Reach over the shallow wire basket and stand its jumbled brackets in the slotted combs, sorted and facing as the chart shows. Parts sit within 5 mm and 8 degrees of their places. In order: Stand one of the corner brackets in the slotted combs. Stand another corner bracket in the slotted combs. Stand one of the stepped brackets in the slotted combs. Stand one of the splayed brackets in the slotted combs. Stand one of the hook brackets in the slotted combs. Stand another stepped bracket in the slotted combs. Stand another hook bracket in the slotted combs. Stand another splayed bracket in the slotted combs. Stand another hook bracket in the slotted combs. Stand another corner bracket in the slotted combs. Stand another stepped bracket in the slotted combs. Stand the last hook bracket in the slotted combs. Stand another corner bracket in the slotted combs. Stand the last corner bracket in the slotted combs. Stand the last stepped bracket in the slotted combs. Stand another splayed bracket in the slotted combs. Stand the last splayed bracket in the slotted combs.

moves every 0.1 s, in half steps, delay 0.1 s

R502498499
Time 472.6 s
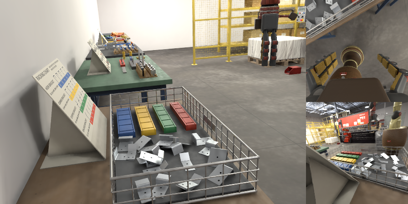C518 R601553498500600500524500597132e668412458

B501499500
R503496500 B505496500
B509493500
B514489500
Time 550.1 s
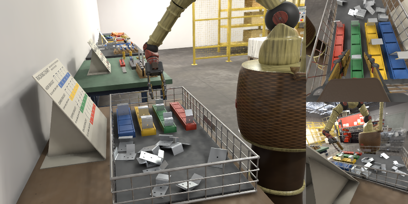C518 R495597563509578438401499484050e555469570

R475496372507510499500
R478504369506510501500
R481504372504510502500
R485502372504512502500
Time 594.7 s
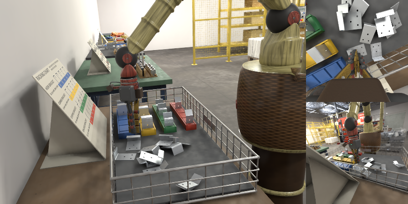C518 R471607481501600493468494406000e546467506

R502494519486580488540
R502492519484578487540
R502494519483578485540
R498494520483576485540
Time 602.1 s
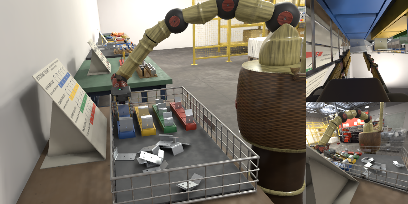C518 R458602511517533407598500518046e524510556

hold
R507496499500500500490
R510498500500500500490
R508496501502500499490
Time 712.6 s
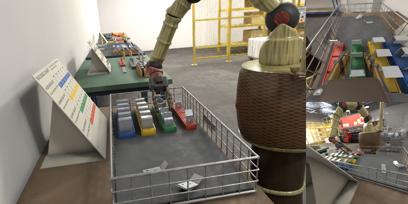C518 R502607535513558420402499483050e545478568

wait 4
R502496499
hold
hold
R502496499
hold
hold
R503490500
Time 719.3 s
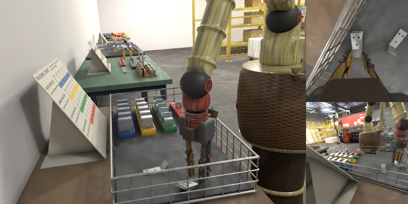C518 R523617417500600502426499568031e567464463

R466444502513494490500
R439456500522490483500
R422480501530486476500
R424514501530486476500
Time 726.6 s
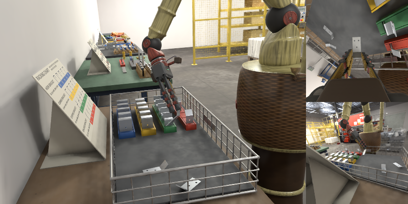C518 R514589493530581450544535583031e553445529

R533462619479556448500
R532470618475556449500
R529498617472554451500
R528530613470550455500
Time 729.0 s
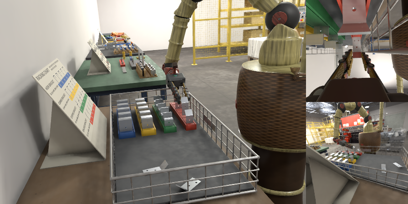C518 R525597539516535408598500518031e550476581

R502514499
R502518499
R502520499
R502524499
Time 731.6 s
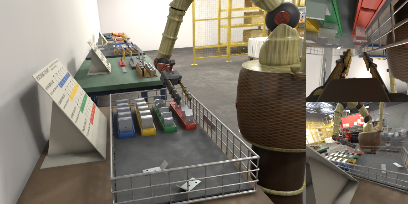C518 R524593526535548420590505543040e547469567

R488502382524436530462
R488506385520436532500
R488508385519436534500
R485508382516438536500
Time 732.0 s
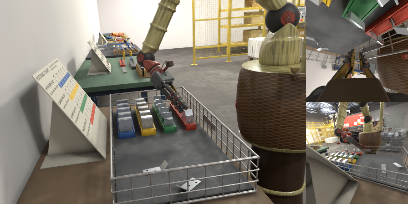C518 R521595500554570453558510581009e543459535

R483506378513438538500
R484504377510438538500
R485504374506440536500
R486506376503442536500
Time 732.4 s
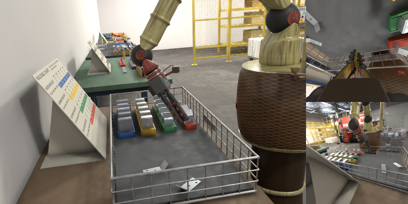C518 R517597473547587485511511599000e548455507

R490506375500444536500
R492504374497444535500
R496504373495444532500
R501504372492446532500
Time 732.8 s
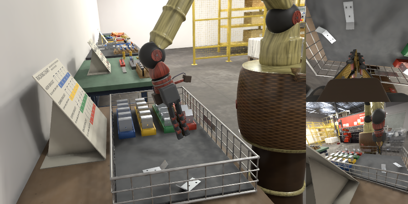C518 R515599445527596501466508594000e556454486

R506504373491448530500
R510508377490452529500
R511524402490460523500
R509538434492472516500
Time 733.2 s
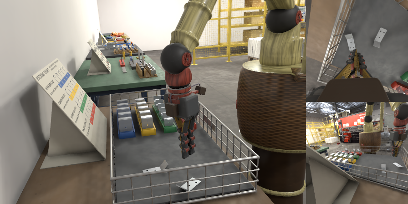C518 R517601418505600502433502574000e566456471

R506536469496486508500
R502524493
R498510504
hold
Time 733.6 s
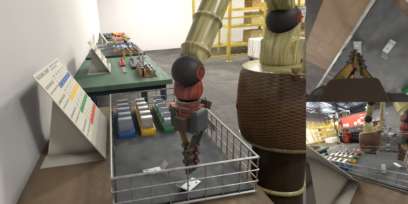C518 R517608411500600500426500567000e568461464

hold
hold
hold
R502498503
R504498505
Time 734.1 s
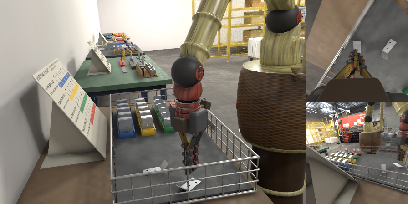C518 R517608411500600500426500567000e567462465

R503498508
Re501512502
hold
hold
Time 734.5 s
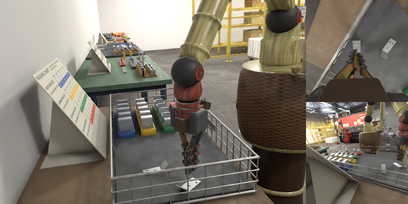C518 R517608412500600500426500567000e567462465

hold
R502508499
R502520499
R503532500
R500534500498500501500
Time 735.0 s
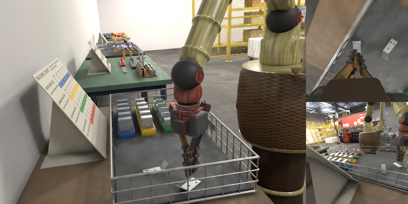C518 R517611412500600500426500567000e567464464

R501534502
R502530503
R504520502
R504510502
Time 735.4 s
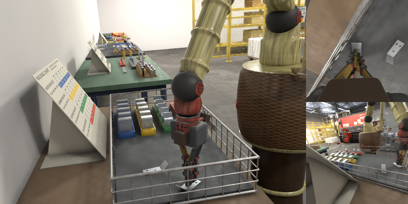C518 R517619412500600500426500567000e565469463

R505502506
R508500514500502500500
R514500527500508500500
R519500536500514500500
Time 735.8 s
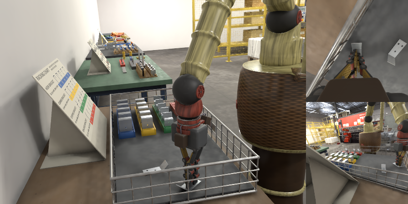C518 R518620413500600499427500568000e565470463

R521500539500520500500
R521500537502526499500
R520500532502534499500
R517500525500540500500
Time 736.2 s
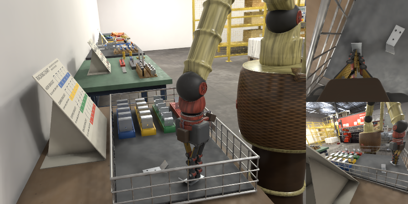C518 R521620420499600499437500577000e566466466

R515500519500544500500
R511500514502544499500
R509500508502534499500
R507500505500522500500
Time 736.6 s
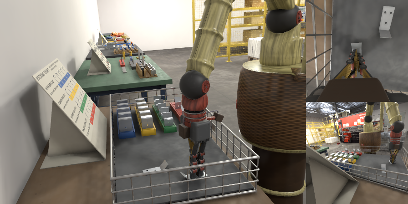C518 R523620423500600499463501593000e567465467

R505502503500512500500
hold
hold
R502494503
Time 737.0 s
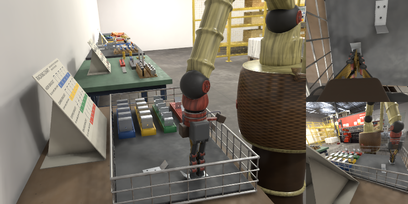C518 R523620424500600499473501596000e567465467

R502484503503502498500
R494460499505502493500
R488442494509502485540
R480444491515502473540
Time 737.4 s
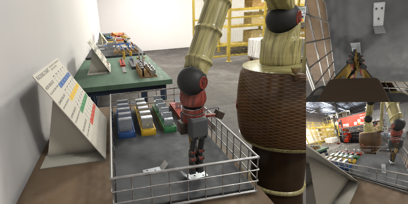C518 R523615423503600502474499596000e567463468

R474458490517502464540
R472474487518502458540
R476484489515502455540
R481488492512498454540
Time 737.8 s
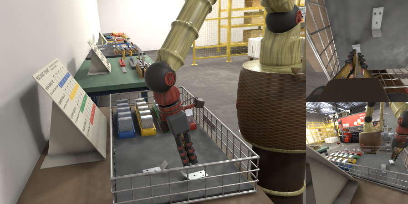C518 R517608421529595514474494596007e558470465

R486488496508496455537
R489488499505496458500
R491490502503496459500
R494492505502496468500
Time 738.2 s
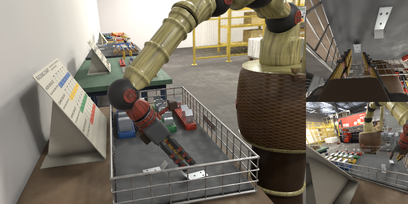C518 R513606419556580520470497595042e546492462

R499496506501496479500
R502494503499498488500
hold
hold
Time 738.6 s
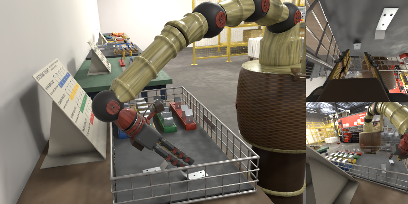C518 R512606419567571522468501595048e541508462

hold
hold
hold
hold
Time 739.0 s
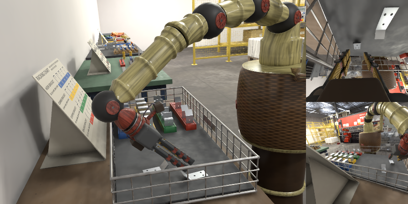C518 R512606419567571522468501595048e541509462

R504492502
hold
hold
hold
R505508503502498499500
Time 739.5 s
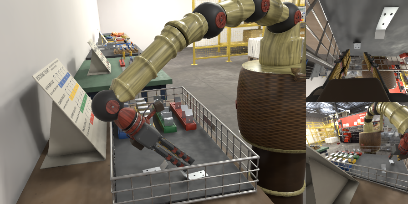C518 R512605419567571522468501595048e541508462

R507520505
R508532504
R505532503
R505532503
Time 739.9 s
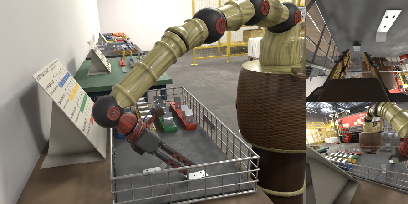C518 R512610420567571523467500594048e541513462

R505528503500500503460
R505518503500500503460
R504508502500500500460
R504502502
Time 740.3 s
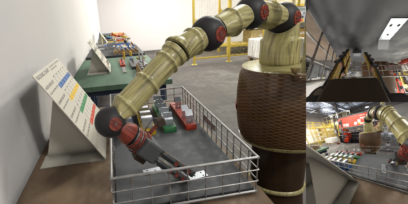C518 R512617420566571523467500594048e541518462

R505498503500500500460
R505494503498500501464
hold
hold
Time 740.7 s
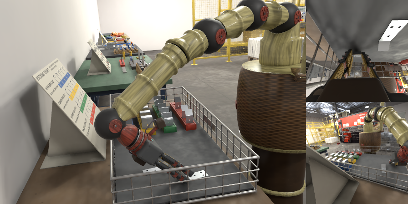C518 R512617420567571523467500594031e541520462

R502496503
hold
hold
hold
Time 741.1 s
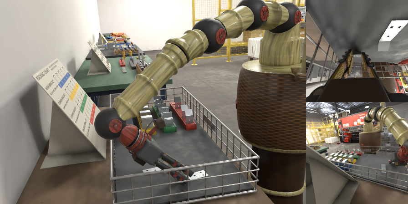C518 R512617420567571523467500594031e541520462

R503488508497500500500
R501482517493498498500
R494468538483496495500
R491460563471492492500
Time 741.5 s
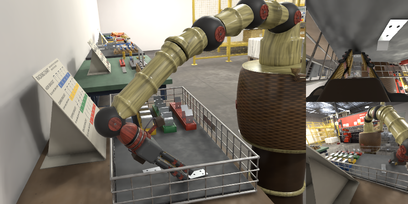C518 R512616421567571522466502594031e540517463

R485454588458490492500
R483456608451488493500
R483458618445486495500
R486458624440486499500
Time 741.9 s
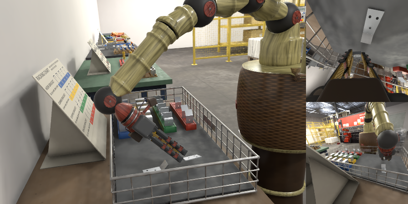C518 R509608438570571507461530587031e535497477

R491456627443486505500
R495456629443486509500
R499456628446484515500
R502456628446486519500
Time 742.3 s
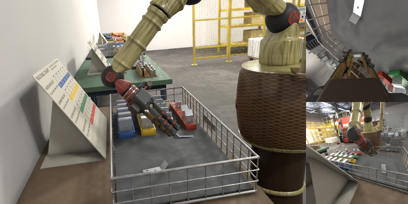C518 R506600465568571483452562562031e533479500

R506456627449486523500
R512456628450486527500
R516456627454486532500
R519456628457486536500
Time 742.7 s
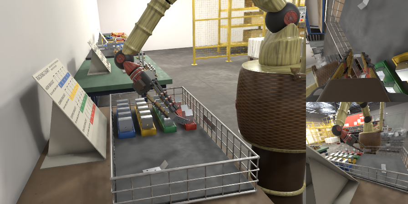C518 R506592492559571461436570530031e538466524

R525458625461486541500
R528462626464486544500
R534468626468486546500
R538474625473486550500
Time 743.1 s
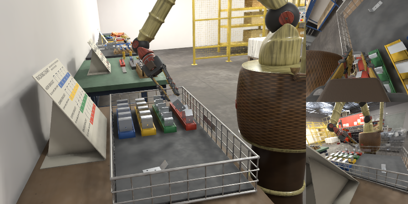C518 R511584519542571444415553504031e549454545

R541494623477484551500
R542516615483484552500
R536546591489488541500
R527564563495492529500
